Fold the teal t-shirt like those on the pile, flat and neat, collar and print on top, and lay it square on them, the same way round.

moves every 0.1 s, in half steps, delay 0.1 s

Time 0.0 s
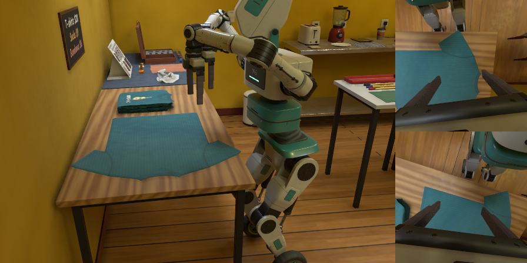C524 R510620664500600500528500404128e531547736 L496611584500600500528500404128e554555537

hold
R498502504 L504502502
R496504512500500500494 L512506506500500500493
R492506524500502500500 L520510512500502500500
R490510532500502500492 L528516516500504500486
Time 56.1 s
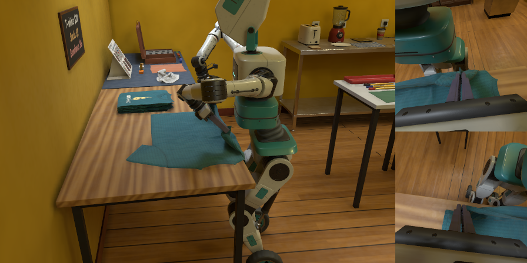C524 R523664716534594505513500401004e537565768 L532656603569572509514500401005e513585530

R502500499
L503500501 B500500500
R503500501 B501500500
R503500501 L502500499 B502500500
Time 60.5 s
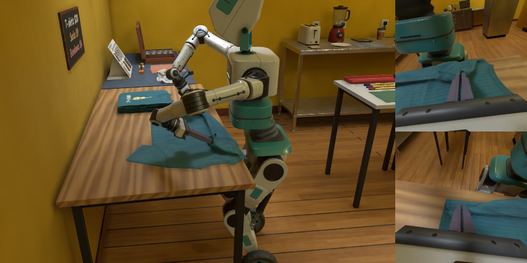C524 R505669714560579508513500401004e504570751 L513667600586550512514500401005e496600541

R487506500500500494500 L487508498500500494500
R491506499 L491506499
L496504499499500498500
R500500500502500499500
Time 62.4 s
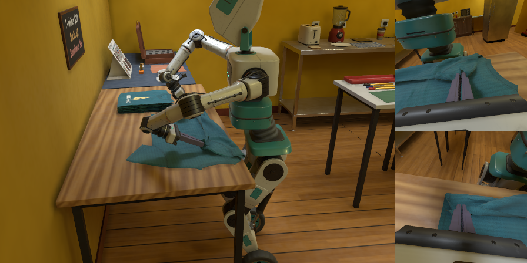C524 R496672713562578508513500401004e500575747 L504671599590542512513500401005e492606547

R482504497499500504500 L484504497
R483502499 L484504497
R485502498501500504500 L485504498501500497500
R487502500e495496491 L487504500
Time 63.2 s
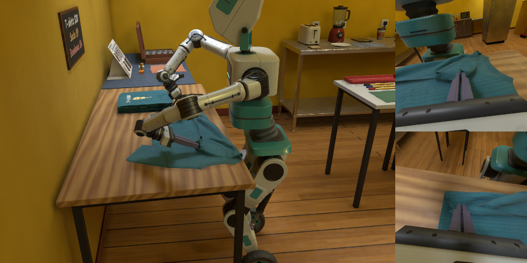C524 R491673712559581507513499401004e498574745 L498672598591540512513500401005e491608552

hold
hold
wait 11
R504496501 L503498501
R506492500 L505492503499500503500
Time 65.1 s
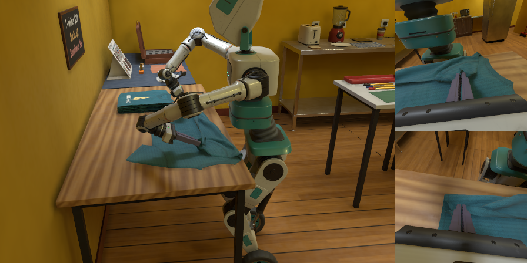C524 R494670713558581508513500401004e501572747 L500669598589543512513500401005e492605549

R532474503501500502500 L522474504498500507500e511468476
R535476504 L524474503498500507500e513472475
R537480503501500502500 L526474502500500506500e513474475
R537486503 L525476505500500506500
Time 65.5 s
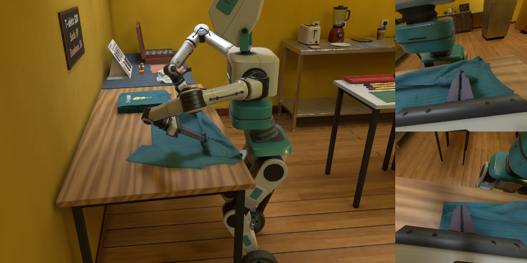C524 R501665713556583508513500401004e507568751 L506663599587548511513500401005e494599544

R539492505501500502500 L525478505500500506500
R543496503 L526480504500500506500
R545496505499500503500 L526480502498500507500
R548496506 L526480502497500505500
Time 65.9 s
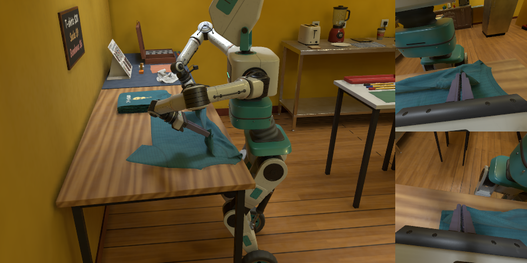C524 R510663714555583508514501401004e512565756 L511659600584553511513500401005e497594539

R548498506 L526482504499500504500
R547500504501500502500 L526486504499500504500
R547500504 L526490502499500504500
R548500506501500502500 L526492502499500504500
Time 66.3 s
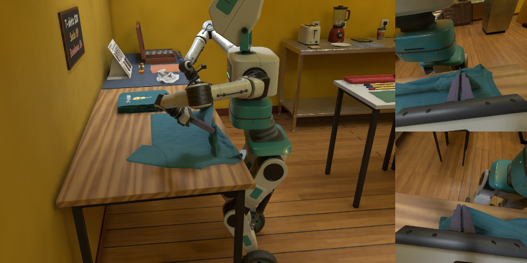C524 R520663715553585508514501401004e519564761 L517655601582557510513499401005e500591535

R548506506499500503500 L524494503499500504500
R547512504 L522496504501498504500e508488493
R545516505501500502500 L520496502501500504500e510488491
R541520504 L518498503499500504500
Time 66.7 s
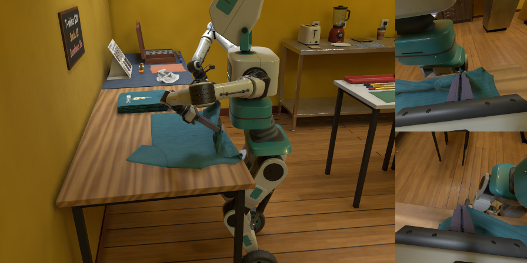C524 R531664716551585507514500401004e526566766 L522654602580559511514500401005e503589533

R535520504501500502500 L515498502
R528518504 L511498501501500502500
R522514504 L509500501
R516508503501498502500 L506500500
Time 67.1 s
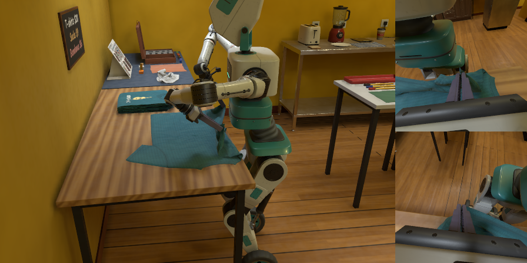C524 R538669717550586507513501401004e528568769 L525653602578561511513500401005e504588531

L504500499498500501500
R502502499
hold
R500500500
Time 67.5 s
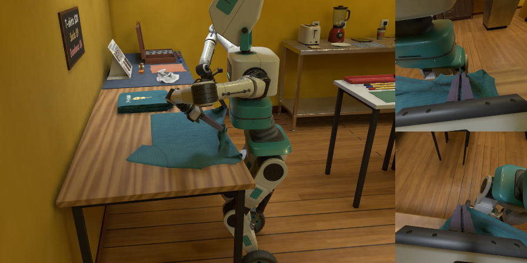C524 R539670717550587508514501401004e529569770 L526653602578562510513499401005e505588531

hold
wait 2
R496496501 L498500501
R494492500
R491488499499502498500 L498502501501500497500
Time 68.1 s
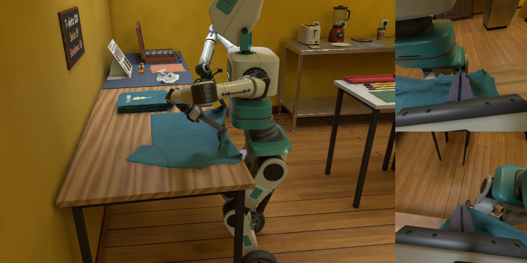C524 R539669717550587508514501401004e529569770 L526654602578562510513499401005e504588531

R487486500 L496502499
R481482500499500496500 L493504498501500497500
R477482499 L491504499
R474486498501500496500 L489504499499500498500
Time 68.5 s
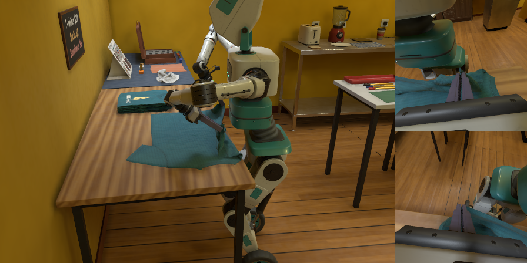C524 R536665717551586507514500401004e530568769 L525654602579560511513500401005e504589531

R472490498 L489506499501500496500
R470494499501500496500 L489506499
R468498497500500494500 L489506497501500497500
R465498496500500494500 L487508498501500496500
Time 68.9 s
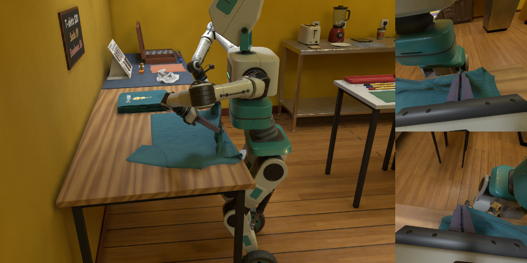C524 R529663717554584507514500401004e526566766 L522655602580558511514500401005e503590532

R463498497501502496500 L487508498
R463500497501500496500 L487508500501500496500
R465502496500500494500 L487510498501500496500
R465502496500500494500 L484512497500500494500
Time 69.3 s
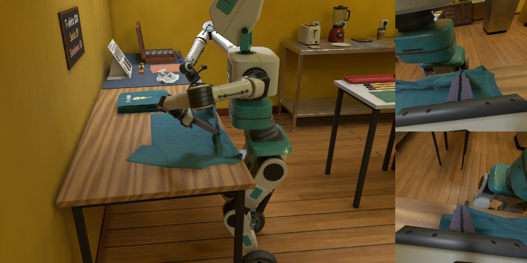C524 R522663716557582507513499401004e519566762 L520657601582556512514501401005e501592534

R466504498501500496500 L483512499
R466508498503500495500 L483514499501500496500
R467512496503500495500 L482514497501500496500e486508517
R467514494501500496500 L482516497501500496500e490508514
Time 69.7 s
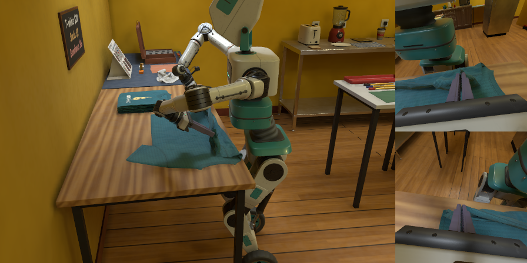C524 R514665715562578508513500401004e512567757 L516660601585552512514500401005e499595536

R467514496501500496500 L480516498501500496500e490510514
R474512498501500496500 L482512497501500496500
R480510498499500496510 L489508497
R491506499499500498500 L496506499
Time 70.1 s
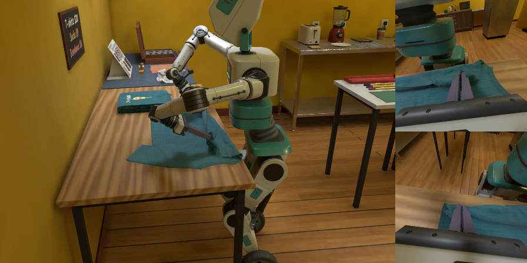C524 R508667714565576508513500401004e506570752 L512663600586549512514501401005e497597540

R496502501
R496502501501500502500
R494504500
R487504498501500502500
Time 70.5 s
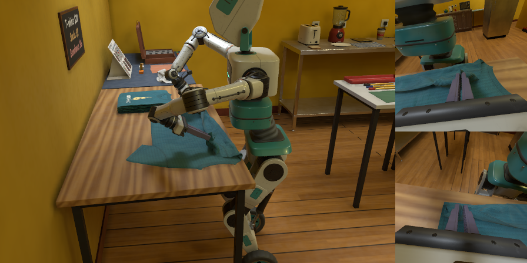C524 R506668714565576508513499401014e504571751 L511663600586549512514501401005e496598540

R482504497499500504508
R477506499500500506500
R470508499499500509509 L500500500499500498500
R462508499499500509500
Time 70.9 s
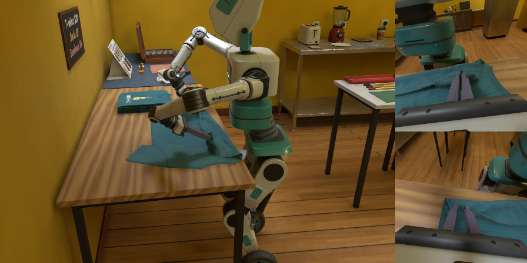C524 R502669714562578508513500401030e503571750 L511663600586549512514501401005e496598540

R454506500499500511509
R450504501498500513500
R449502499498500513500
R452498500498500515500
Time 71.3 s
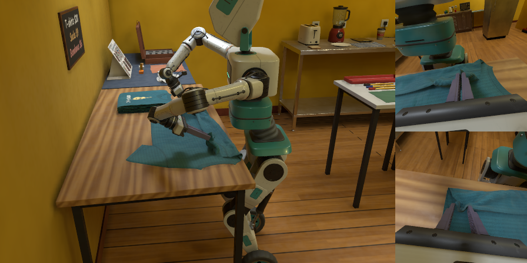C524 R492670714555583507513499401040e502572749 L511663600587548512514500401005e496598540

R454492500498500520500
R456486501496500522500
R460484500498500520500
R470486499498500515500
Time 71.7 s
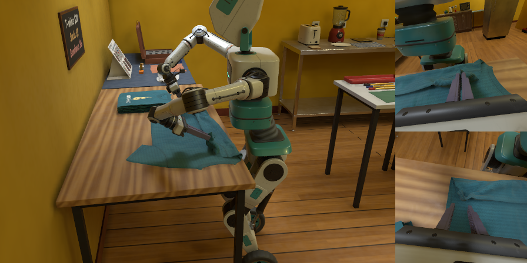C524 R483669714545589505513499401040e504569749 L511663600587548512514500401005e496598540

R481490500499500511500
R490494501
hold
hold
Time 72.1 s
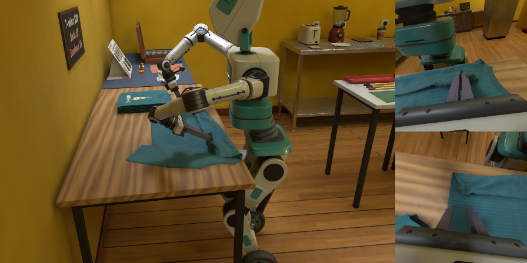C524 R478666714537593505513500401040e505567750 L511663600587548512514500401005e496598540

hold
R502500499501506502500
R504500501501512504500
R505498503502516506500
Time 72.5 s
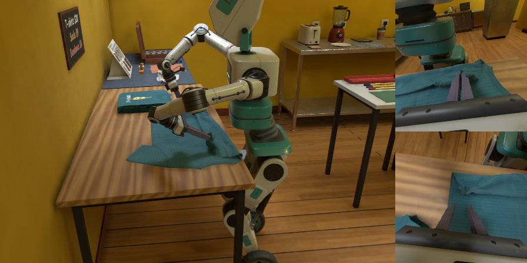C524 R478666714537593504512500401040e506567750 L511663600587548512514500401005e496598540

R505496503504520505500
R507496502504526507500
R507496502505532509500
R508496504505532509500
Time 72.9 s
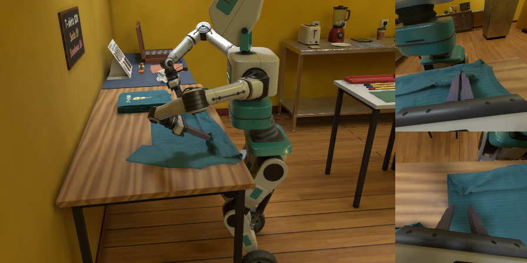C524 R480666714532595501493503400040e509565753 L511663600587548512514500401005e496598540

R509496503505532509500
R509496501505534511500
R507496502505534511500
R509496501505532509500
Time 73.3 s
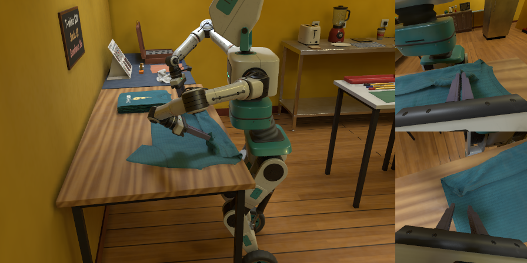C524 R481665715524597497467505406040e515562757 L511663600587548512514500401005e496598540

R509498501505532509497
R508498504505532509500
R508498504505532509500
R509498503505534511500
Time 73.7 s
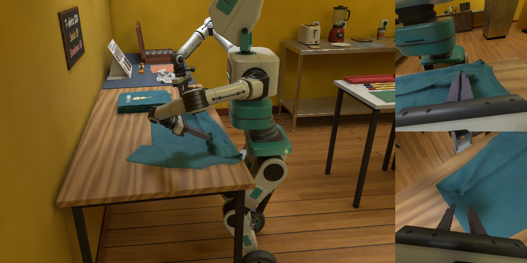C524 R483664715516599496445506417037e521559759 L511663600587548512514500401005e496598540

R509498501505534511500
R509498501505532509500
R508500504505532509500
R508500504505534509500
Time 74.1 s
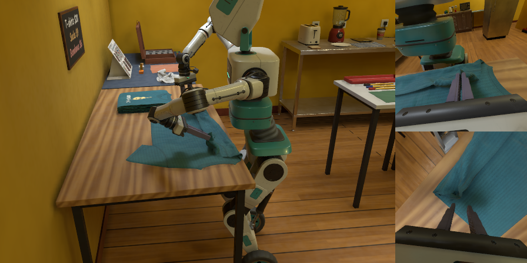C524 R485664716508600497426503433037e526556760 L511663600587548512514500401005e496598540

R509498501505534509500e515488502
R509500501504532507500e511490501
R509500503504534505500e510490497
R509500503503534501500e508502506
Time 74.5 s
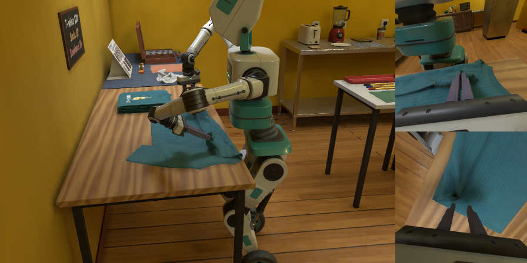C524 R487664717501600499411500454037e529553760 L511663600587548512514500401005e496598540

R507500502500534500497e509512514
R507502502500536500497
R509502501500536500500
R509502501500534500500
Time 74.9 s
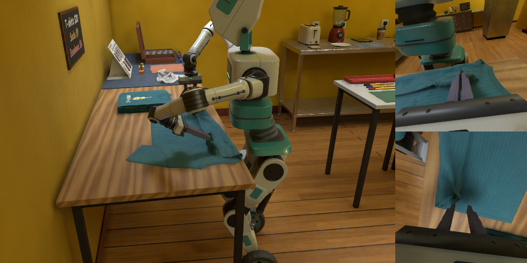C524 R489664717500600500402500480034e531554762 L511663600587548512514500401005e496598540

R509502501500534500500
R509502501500534500500
R509502501500534500500
R509504501500534500500e504498499
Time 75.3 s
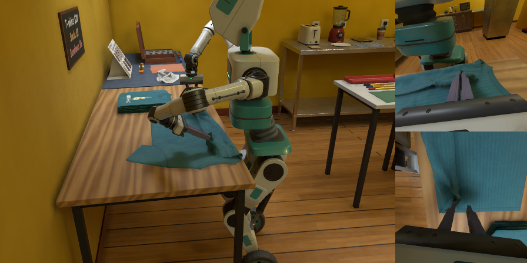C524 R491665717500600500400500506034e532552761 L511663600587548512514500401005e496598540

R509504501500534500500e504506507
R509504501500536500500e504504505
R509504501500536500500
R511504501500534500500
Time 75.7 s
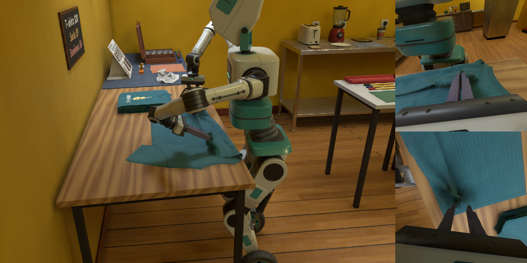C524 R493666718500600500405500533034e533552761 L511663600587548512514500401005e496598540

R510504499500534500500e503502503
R508506500500534500500e501504504
R509506501500534500500
R509504501500530500500
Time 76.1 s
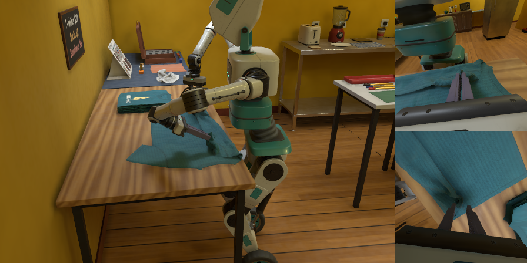C524 R495667718500600500417500556034e534552761 L511663600587548512514500401005e496598540

R506504500500524500500e502506506
R504504501499518498500e502516514
R504502501499514498500e502516514
R502500499500508500500
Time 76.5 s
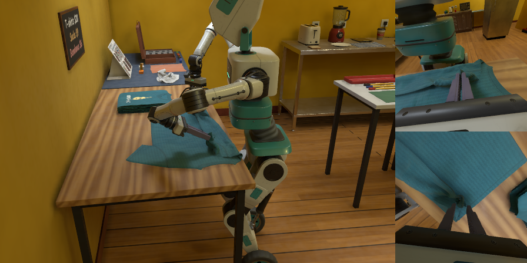C524 R496667718500600499428501570034e534553762 L511663600587548512514500401005e496598540

hold
hold
hold
R500504500
R500508500500500500497
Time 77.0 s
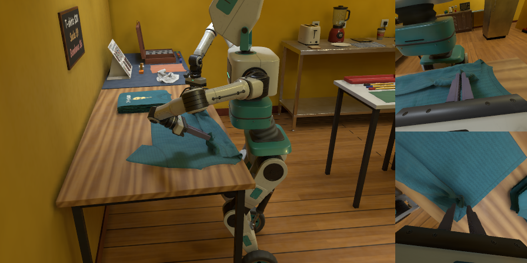C524 R496667718500600500430500571034e534553763 L511663600587548512514500401005e496598540

R500510500
R500514500
R500516500
R498516501
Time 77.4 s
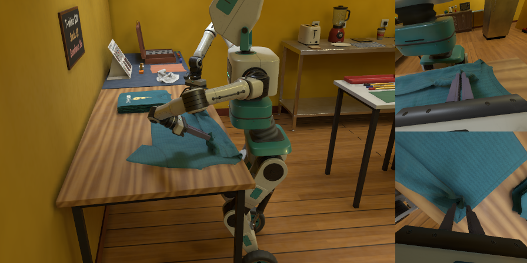C524 R496670718500600500430500571031e532554763 L511663600587548512514500401005e496598540

R500516500
R500514500
R499514498
R499516498
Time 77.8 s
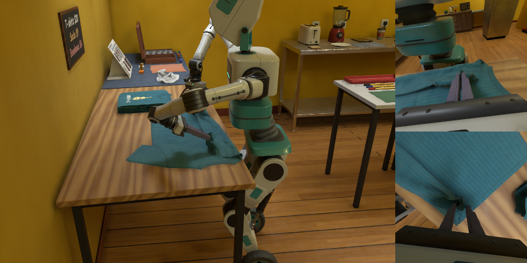C524 R496673718500600500430500571031e530555762 L511663600587548512514500401005e496598540

R500512500
R500508500
hold
hold
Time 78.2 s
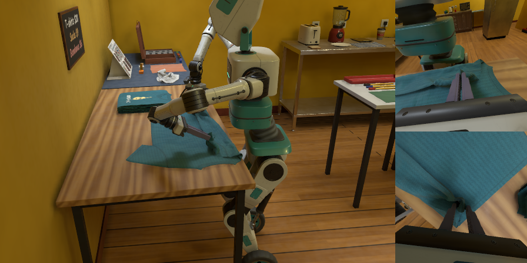C524 R496676717500600500430500571031e528556762 L511663600587548512514500401005e496598540

R500500500500500500491
hold
hold
hold
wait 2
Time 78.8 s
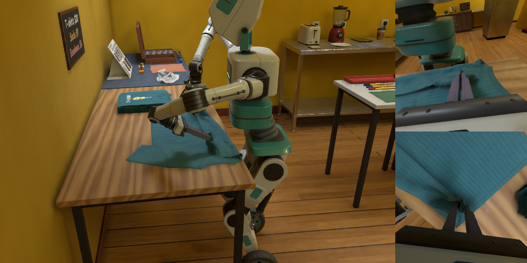C524 R496676717500600500430500571022e528556762 L511663600587548512514500401005e496598540

R500500500500500500490
R500500500500500500490
hold
hold
R500500500500500500494
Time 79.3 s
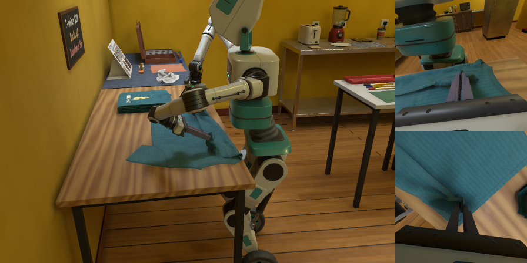C524 R496676717500600500430500571012e528556762 L511663600587548512514500401005e496598540

R500500500500500500494
hold
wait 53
R501496502500496500500
R499492504499492498500 L502498499
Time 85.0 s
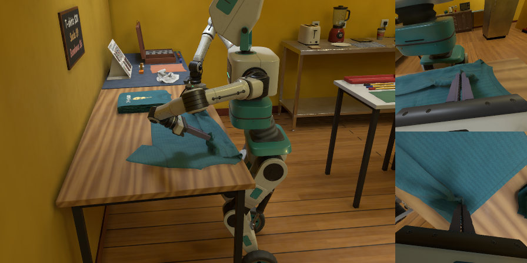C524 R496676718500600500429500571003e528556762 L511663600587548512514500401005e496598540

R500488506501486496500 L504496501501500502500
R501486510501482496500 L506496500
R504482511500478494500 L506496500499500503500
R507476515500472492500 L509494501499500503500
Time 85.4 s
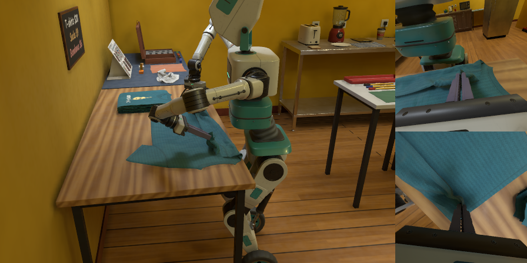C524 R496673719503600500422503562003e530556763 L512663600586549512514501401005e497597539

R507472517499468490500 L509492501
R512472517499468490500 L511492501501500502500
R513472515499466490500 L511492501499500504500
R515470514499466490500 L511492501
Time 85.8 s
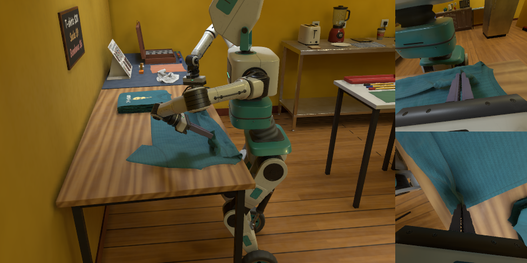C524 R498667723510599500410509542003e535557766 L515661600585551512514500401005e498596538

R517468516499470490500 L509492501501500502500
R519468515498474488500 L509492501501500502500
R522468516498476488500 L511492501499500503500
R526466515498478488500 L511492501499500503500
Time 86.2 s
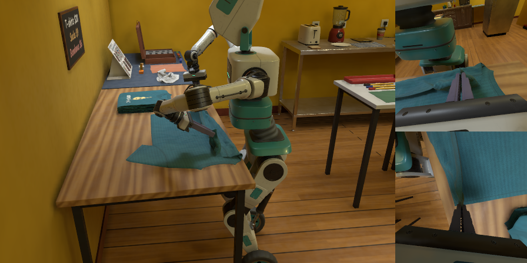C524 R502660726518598502404517521003e539558768 L517659601584553512514500401005e499594536

R530466516496478487500 L511492503
R532470515496478487500 L511492503501500502500
R534474515498478486500 L511494501501500504500
R536478514498478488500 L511494501499500504500
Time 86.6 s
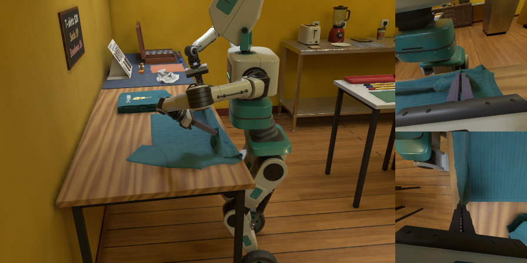C524 R509653729526596503404526504003e545559770 L519658601583555512514500401005e501593535

R535484510498484488500 L511492501
R537488510500490485500 L511492501499500503500
R538490509500494485500 L509492501
R538490509500496487500 L511492501501500502500
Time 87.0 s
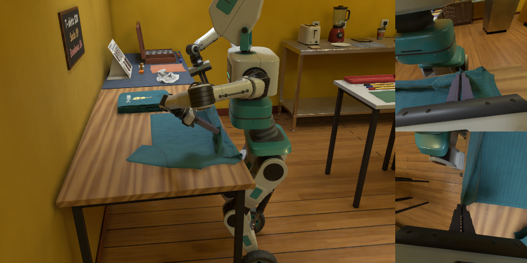C524 R516650731534594505406534493003e548560772 L521656601582557511514500401005e502592533

R538492507500496487500 L511492501
R535494506500494487500 L508494500499500503500
R530496503501496489500 L506494500
R526498502500496492500 L504496501
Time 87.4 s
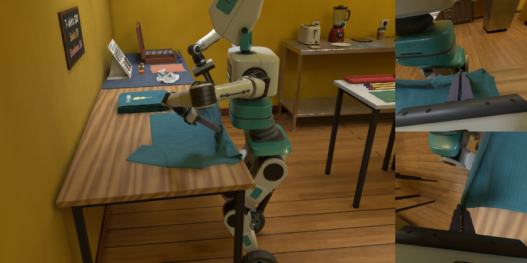C524 R525648733543590506411543489003e551561773 L523655601581558511514500401005e503590532

R520500502500498494500 L504496501501500502500
R513500502501498496500 L504498501
hold
L500500500
